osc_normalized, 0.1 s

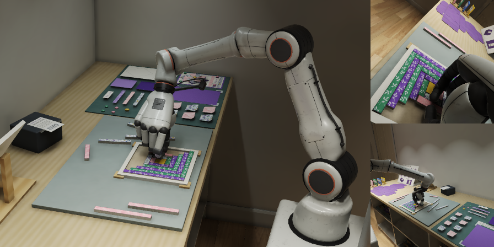R 559 -43 23, 0 0 -100, -8 100 0, 1, tips 25 50 155, 26 80 157, 9 64 89, -14 60 79, -31 59 72. Base. Camera 101 1226 782, 26 -86 -43, -95 -32 6

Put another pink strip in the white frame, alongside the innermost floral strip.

[0.000, 0.000, 0.000, 0.000, 0.000, 0.000, 1.00, 0.000, 0.000, 0.000, 0.000, 0.000, 0.000, 0.000, 0.000, 0.000, 0.000, 0.000, 0.000, 0.000, 0.000, 0.000, 0.000, 0.000, 0.000]
